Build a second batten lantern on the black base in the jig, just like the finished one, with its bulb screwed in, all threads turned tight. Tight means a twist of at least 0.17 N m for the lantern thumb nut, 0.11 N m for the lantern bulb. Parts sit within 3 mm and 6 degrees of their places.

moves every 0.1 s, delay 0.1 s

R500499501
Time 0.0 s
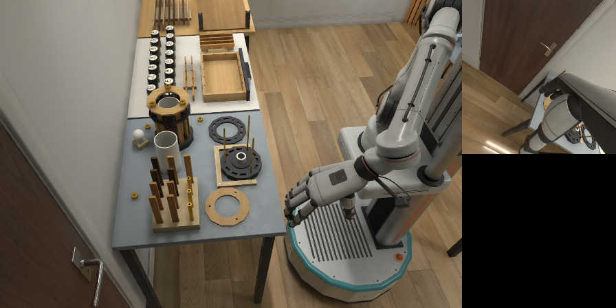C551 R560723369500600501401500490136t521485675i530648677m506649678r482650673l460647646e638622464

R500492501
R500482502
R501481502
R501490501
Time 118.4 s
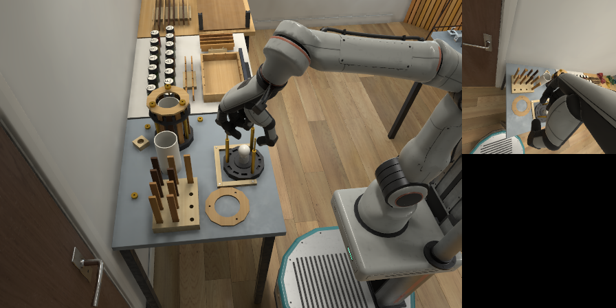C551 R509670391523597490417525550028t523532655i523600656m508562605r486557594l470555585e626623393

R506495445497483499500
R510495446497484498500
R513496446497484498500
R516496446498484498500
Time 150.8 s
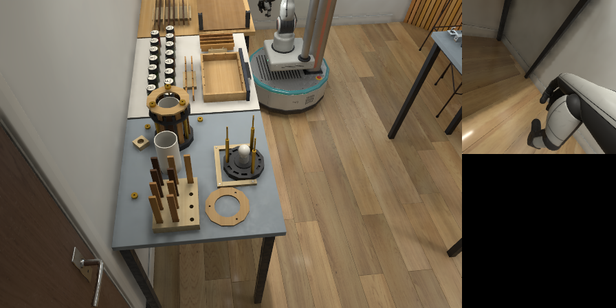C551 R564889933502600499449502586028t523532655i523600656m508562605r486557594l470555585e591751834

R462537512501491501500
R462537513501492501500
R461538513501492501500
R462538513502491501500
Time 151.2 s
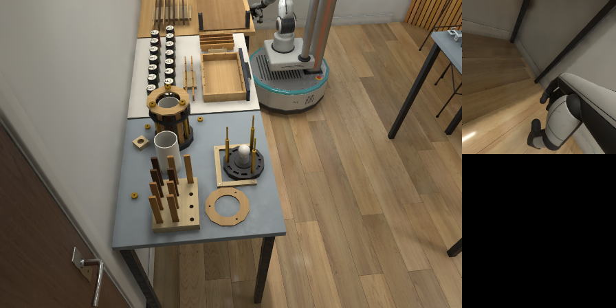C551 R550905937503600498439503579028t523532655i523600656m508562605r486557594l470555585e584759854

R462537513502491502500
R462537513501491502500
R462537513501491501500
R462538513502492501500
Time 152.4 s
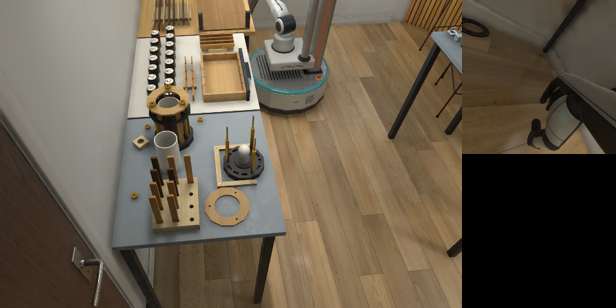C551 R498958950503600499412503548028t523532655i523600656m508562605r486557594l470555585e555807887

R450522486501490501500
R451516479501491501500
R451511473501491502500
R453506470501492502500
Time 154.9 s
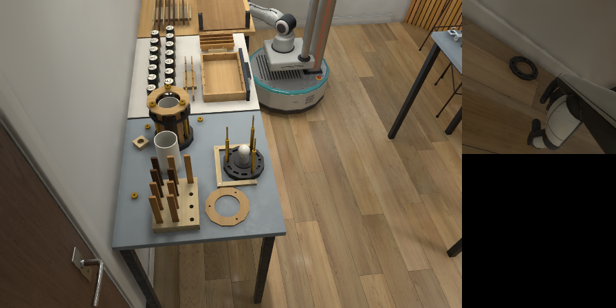C551 R429972904501600501400501504028t523532655i523600656m508562605r486557594l470555585e521833865

R504502457500484501500
R504504446500481501500
R505505447499481500500
R505504447499481500500
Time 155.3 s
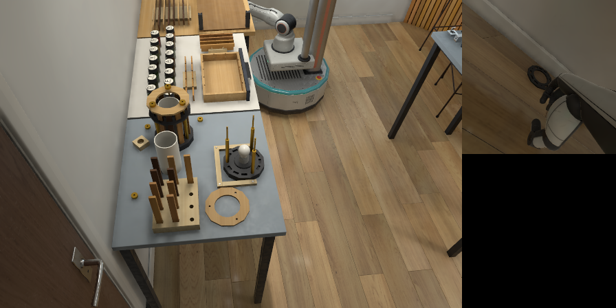C551 R430973887500600501402500482028t523532655i523600656m508562605r486557594l470555585e519830862

R505504448499482500500
R504504446498482500500
R504504446498481500500
R505504447498481500500
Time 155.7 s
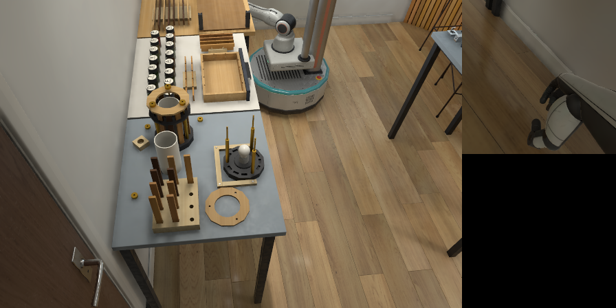C551 R433975865499600500410499456028t523532655i523600656m508562605r486557594l470555585e515828855

R505504447498481500500
R504504447499481500500
R505504446499481500500
R505504447498481500500
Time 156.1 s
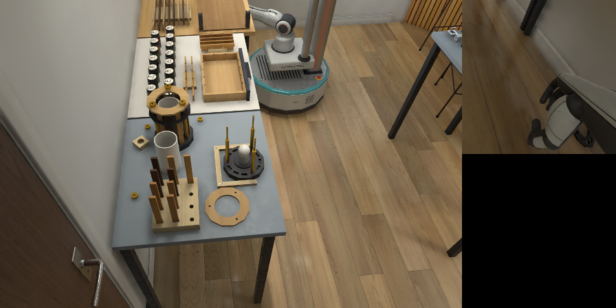C551 R435977842499600500426499433028t523532655i523600656m508562605r486557594l470555585e512828847

R504504449498482501500
R503504456499485501500
R504503466499488500500
R502501481
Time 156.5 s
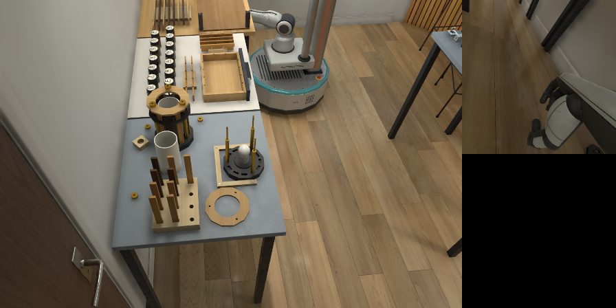C551 R437979822498600499445498417028t523532655i523600656m508562605r486557594l470555585e508829838

R501500494499498500500
hold
hold
hold
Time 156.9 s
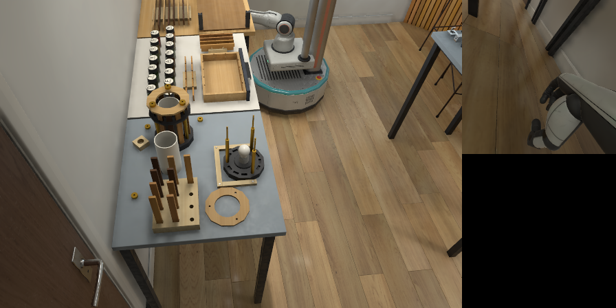C551 R437980819499600498448498414028t523532655i523600656m508562605r486557594l470555585e507830836

B503495500
B508487500
B513477500
B518469500
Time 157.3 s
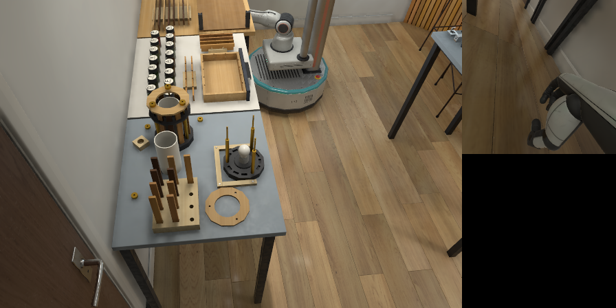C551 R435980822498600498448497414028t523532655i523600656m508562605r486557594l470555585e506830838

B523461500
B527454500
B529448500
B532445500
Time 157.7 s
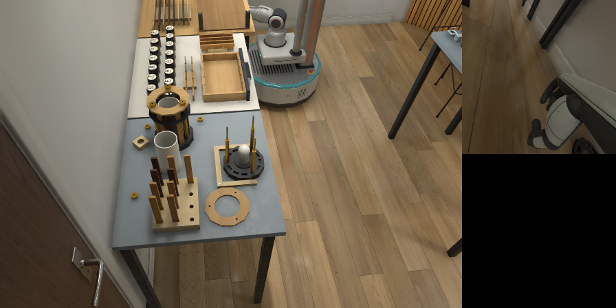C551 R422980839498600498448497414028t523532655i523600656m508562605r486557594l470555585e494830853

B533444500
B534441500
R500499500 B533443499
B532445499
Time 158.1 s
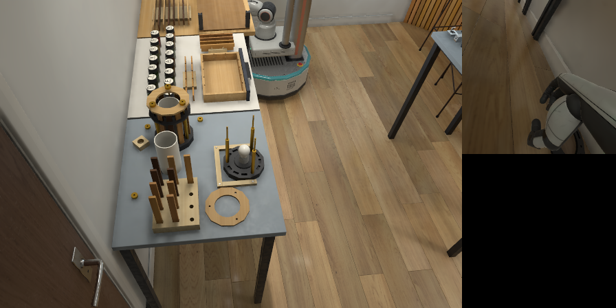C551 R405980862499600498448497415028t523532655i523600656m508562605r486557594l470555585e477830876

B530448500
B526454500
B523460500
B520467500
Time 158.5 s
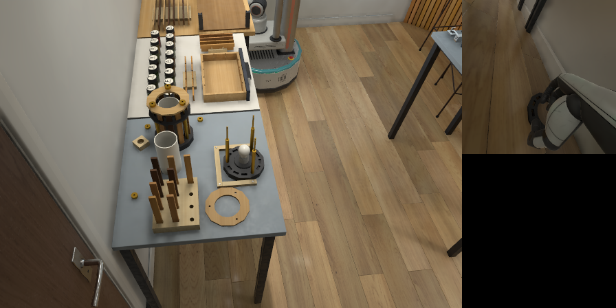C551 R390980882499600497448497415028t523532655i523600656m508562605r486557594l470555585e462831897

B514476500
B508485500
hold
hold
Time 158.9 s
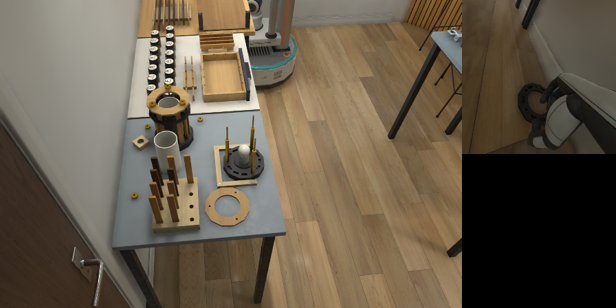C551 R384980891499600497448497415028t523532655i523600656m508562605r486557594l470555585e454831908

hold
R493510504 B500499500
R487520507
R492524506
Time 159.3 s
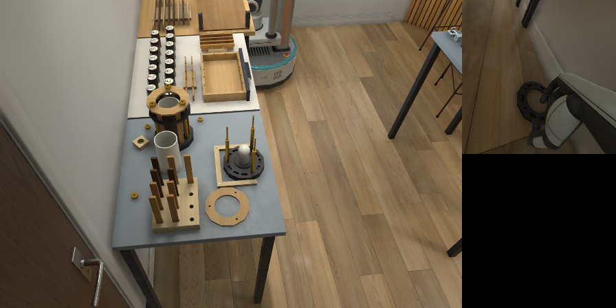C551 R382983892499600498448497415028t523532655i523600656m508562605r486557594l470555585e454833908

R497520502
R499516500
R500511500
R500508500
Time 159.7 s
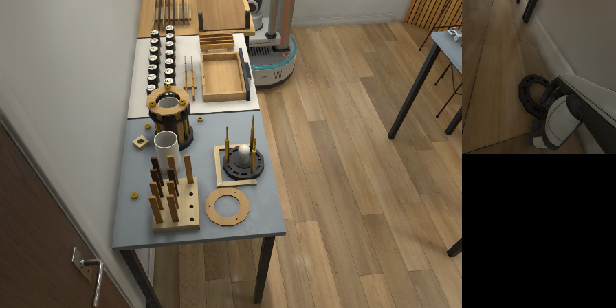C551 R380991893499600497448497414028t523532655i523600656m508562605r486557594l470555585e454844909

R500505500
hold
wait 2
Rt500505500i500497500
Rt501507500i501495500
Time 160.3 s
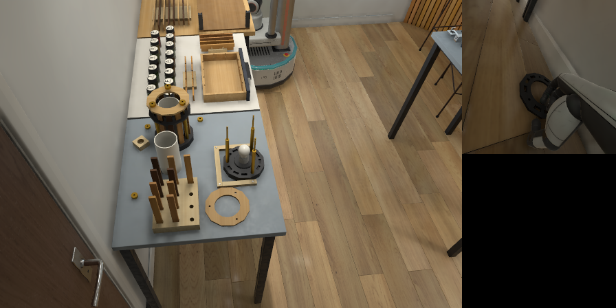C551 R380992893499600498448498415028t524532654i523600656m508562605r486557594l470555585e454846908

hold
Ri500495500
Rt500503500i500495500
hold
Rt500503500i501495500
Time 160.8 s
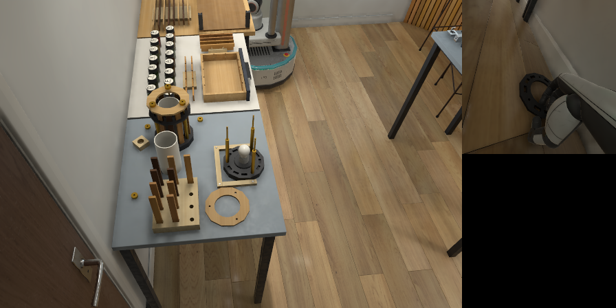C551 R380992893498600498448497415019t524538654i524595656m508562605r486557594l470555585e454846908

hold
Rt500503500i500495500
Ri500499500
Rt500503500
Rt500506498i501492497m500500499r500500498l500500498
Rt502514495i503484493m500500495r500500496l501500496
Rt502520491i504478489r500500496
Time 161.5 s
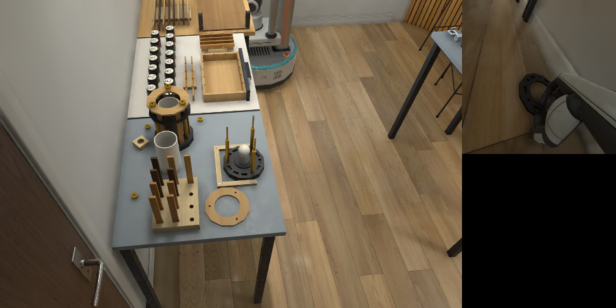C551 R380992893498600498448497415013t524542654i525591656m509562604r486557593l470555584e454847909

Ri504479490m500500495r500500496l501501496
Rt503521491i504478490m500500496r500500496l501501496
Rm500500496r500500496
Rm500500496r499501496l500501497
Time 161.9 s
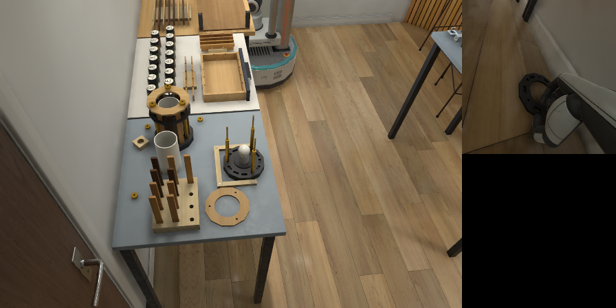C551 R380992893498600498448497415013t524542654i525590656m509562598r486557588l470556579e454846909

Rm501500496r499501496l500501497
Rm501500496r499501496l500501497
R502499500m500500496r500501496l500501497
R502496500m500501496r500501497
